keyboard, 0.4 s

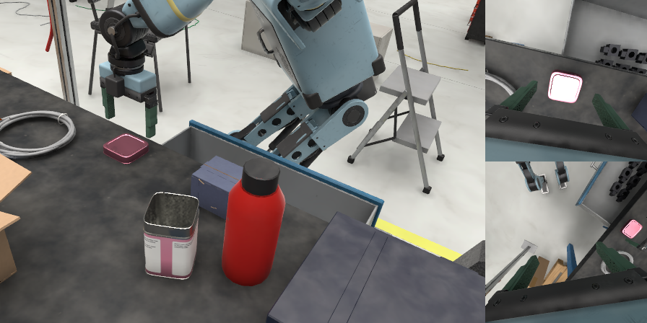R -192 266 1102, 0 100 0, 23 0 -97, 110. L -193 481 791, -1 100 -1, 85 0 -53, 106. Camera 1326, 6 58 81, 99 -10 0

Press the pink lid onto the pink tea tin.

L> a2 f36 s12 q1
